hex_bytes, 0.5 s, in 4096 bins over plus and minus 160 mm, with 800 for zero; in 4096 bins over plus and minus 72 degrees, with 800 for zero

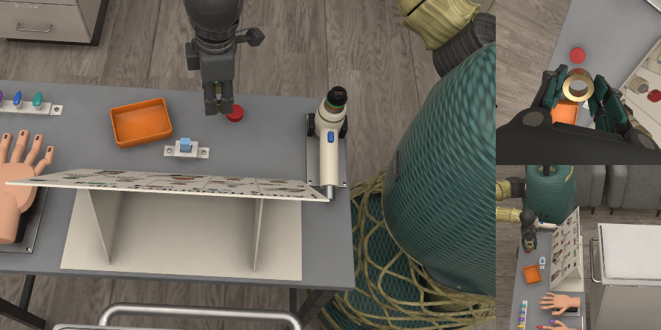R -27 749 531, 0 100 -1, 13 -1 -99, 47. Camera 844, 4 89 45, 100 -4 0

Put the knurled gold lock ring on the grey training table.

6BA7C5AA57FF8058EDA83
